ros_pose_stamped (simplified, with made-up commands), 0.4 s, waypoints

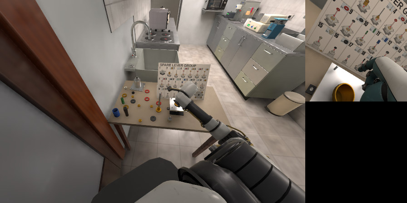R 435 -470 122, 0 -2 -100, 78 -62 1, 72, tips 15 -13 123, 15 106 123, 6 44 76, -10 40 66, -22 39 60. Base. Head -29 46. Camera 83 -44 672, 58 -33 -75, -48 -88 2
pose: {position: {x: 0.4350, y: -0.4703, z: 0.1221}, orientation: {x: 0.900, y: 0.435, z: -0.004, w: 0.009}}
gripper: {position: 0.0721}
thumb: {thumb_x: 0.0147, thumb_y: -0.0125, thumb_z: 0.1229}
index: {index_x: 0.0153, index_y: 0.1055, index_z: 0.1235}
middle: {middle_x: 0.0062, middle_y: 0.0437, middle_z: 0.0762}
ring: {ring_x: -0.0098, ring_y: 0.0400, ring_z: 0.0658}
little: {little_x: -0.0216, little_y: 0.0394, little_z: 0.0595}
base: {forward: 0.0000, left: 0.0000, turn_left: 0.000}
head: {pan: -0.499, tilt: 0.800}

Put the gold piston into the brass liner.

pose: {position: {x: 0.4384, y: -0.4596, z: 0.1214}, orientation: {x: 0.906, y: 0.423, z: 0.014, w: 0.003}}
gripper: {position: 0.0472}
thumb: {thumb_x: 0.0153, thumb_y: 0.0045, thumb_z: 0.1245}
index: {index_x: 0.0153, index_y: 0.0865, index_z: 0.1254}
middle: {middle_x: 0.0060, middle_y: 0.0438, middle_z: 0.0744}
ring: {ring_x: -0.0096, ring_y: 0.0400, ring_z: 0.0649}
little: {little_x: -0.0214, little_y: 0.0394, little_z: 0.0587}
base: {forward: 0.0000, left: 0.0001, turn_left: 0.000}
